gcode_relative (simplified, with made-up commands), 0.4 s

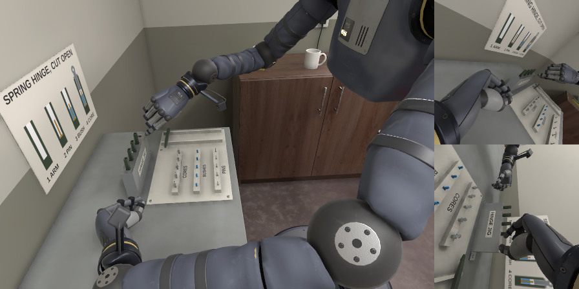R 587 -100 105, 72 -5 -69, 28 94 22, 8, tips 15 31 125, 15 63 126, 6 44 73, -9 40 66, -21 39 59. L 592 139 67, -37 -86 -34, -92 40 0, 0, tips 14 -41 124, 21 -51 125, 4 -49 125, -12 -51 122, -28 -53 110. Base. Camera 436 547 499, -4 -81 -58, -100 7 -3

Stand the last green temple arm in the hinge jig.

T1 G91 G1 X-6.4 Y-31.3 Z-7.9 A13.1 B15.9 C-12.3 S7.9
